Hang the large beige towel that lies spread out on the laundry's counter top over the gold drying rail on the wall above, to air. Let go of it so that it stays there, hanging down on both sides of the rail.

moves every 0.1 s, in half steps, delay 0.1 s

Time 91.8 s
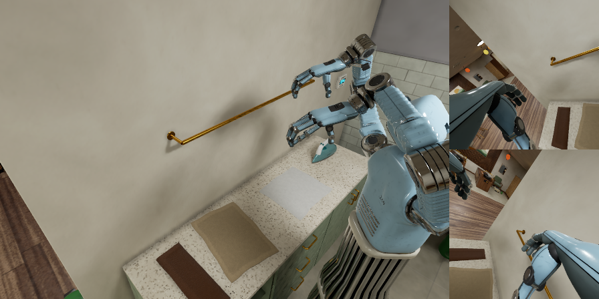C535 R587613503500600500400500502108t516523626i525655627m507655627r489656622l472656603e656623542 L569621432500600500600500498108t516477626i525345627m507345627r489344622l472344603e608588356

hold
R500504500e500506500 L500506500e487514502
R500518500e500520500 L500518500e471540505
R500536500e498536501 L499536498e463560507
R499546498e487550504 L499546498e464568509
R500550500e477556507 L500550500e469564509
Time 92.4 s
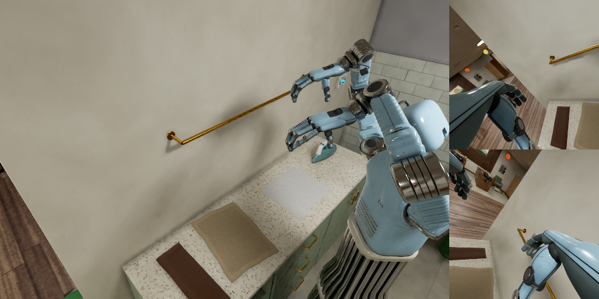C535 R587619503500600500400500502108t516523626i525655627m507655627r489656622l472656603e656627542 L569627431500600500600500498108t516477626i525345627m507345627r489344622l472344603e603596356

R500546500e485550505 L500546500e475560508
R502534499e510532497 L502534499e480554510
R504518498e530510489 L502518499e487542509
Le492520506
hold
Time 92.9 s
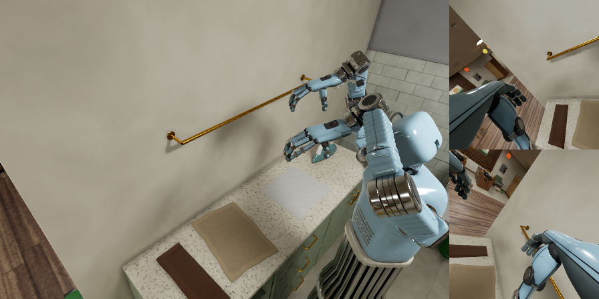C535 R587628503500600500400500502108t516523626i525655627m507655627r489656622l472656603e655638542 L569637432500600500600500498108t516477626i525345627m507345627r489344622l472344603e596612359

hold
hold
R497502499t500501500i500499500m500499500r500499500l500499501
R496516500499504498500t500508502i500488500m500488500r500488500l501493503
R489536501498510496500t500510502l500491503
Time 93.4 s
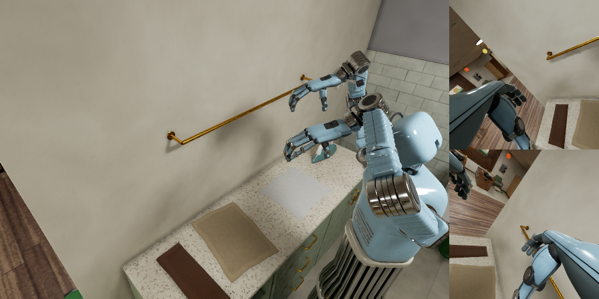C535 R586629503500600500400500502108t516523626i525654627m507655627r489655622l472655603e656638542 L569636432500600500600500498108t516477626i525345627m507345627r489344622l472344603e596612359

R479560502498516496500t500511500i500488500m500488500r500488500l500489501e445544516
R470578503499520494500t500510499i500488500m500488500r500488500l500489500e460544513
R468590503498522492500t500511499i500488500m500488500r500488500l500489500e481540512
R468594503498524492500t500507500i500489500m500489500r500489500l500491500e495530509
R470596502498524492500i500495500m500495500r500495500l500496499e504522507
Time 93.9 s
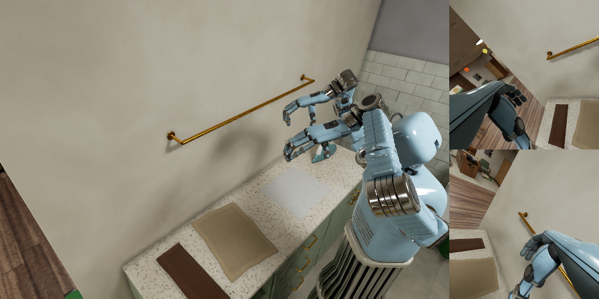C535 R579649504505600497402506520079t516538630i525633627m506633627r489634622l473636607e645649546 L569636432500600500600500498108t516477626i525345627m507345627r489344622l472344603e596612359

R467598501496522493500t500505499i500497500m500497500r500497500l500498499e503520505
R466598499496522493500t500504500i500499500r500499500e501510502
R467598496499522494500t500505500l500499500e502494499
R468596494500520496500t500504500e498482496
R469596491498518496500t500501500i500499500e469510500
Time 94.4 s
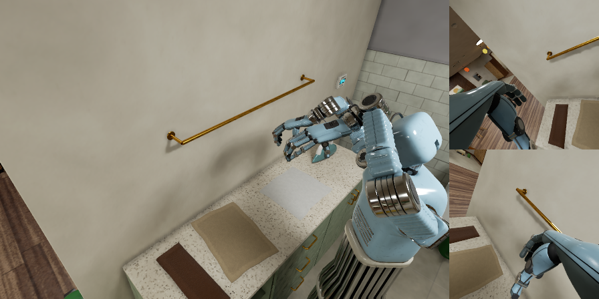C535 R570677504512599493410513541067t516546628i525629627m506629627r489630622l473633606e646651547 L569636432500600500600500498108t516477626i525345627m507345627r489344622l472344603e596612359

R470596488496518497500t500503500i500497500m500498500e433560504
R468598485499516498500t500502500i501500500m501500500e420584501
R467598483502514499500i500501500m500501500
R470596479502514499500m500501500
R473596478500512500500
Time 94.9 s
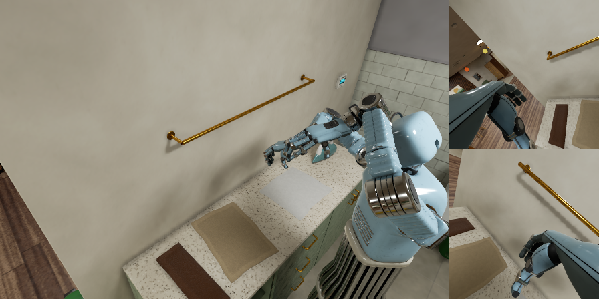C535 R562704500513599490418516554063t516549628i525629627m507629627r489630622l473633606e630666546 L569636432500600500600500498108t516477626i525345627m507345627r489344622l472344603e596612359

R474596475500512500500
R474596475503510501500e454552476
R471596474503508501500e458542474
R472594471503508501500e460544473
R475594468504508503500e457540468
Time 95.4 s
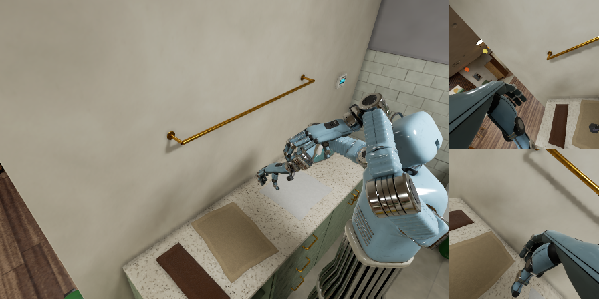C535 R554731493513599490424516563064t516549628i525629627m507629627r489630622l473633606e616683540 L569636432500600500600500498108t516477626i525345627m507345627r489344622l472344603e596612359

R475594468503506505500e459530467
R474594466503506505500e455524462
R476592465504504503500e454526456
R475592463504504503500e456532452
R475592463504504504500e454528447
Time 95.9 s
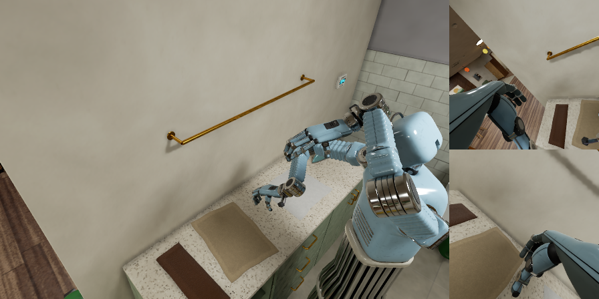C535 R547758483509599492427512567064t516549628i525629627m507629627r489630622l473633606e604692530 L569636432500600500600500498108t516477626i525345627m507345627r489344622l472344603e596612359

R475592463504502504500e453522441
R477592462503502505500e457524436
R477592462503504505500e457524427
R475592463504504504500e457522418
R475590463504502504500e460522410
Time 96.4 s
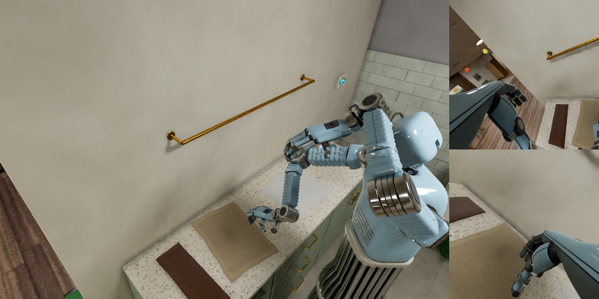C535 R541784472505600496429507570064t516549628i525629627m507629627r489630622l473633606e591700512 L569636432500600500600500498108t516477626i525345627m507345627r489344622l472344603e596612359

R477590462504504504500e468524404
R476588465503504505500e478530397
R477580467503502505500e493536405
R481568471504502503500e505540415
R488552479503502501500e509532433
